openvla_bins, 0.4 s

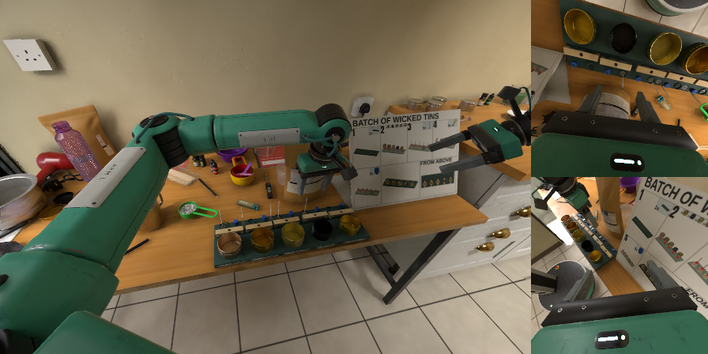R 449 -51 523, -72 34 60, 35 -58 74, 100. L 136 32 591, -3 70 72, -97 16 -19, 63. Base. Head 18 38. Camera 517, 0 -79 -62

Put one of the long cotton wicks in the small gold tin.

128 128 128 128 128 128 232 121 138 140 128 132 132 147 128 128 128 128 128
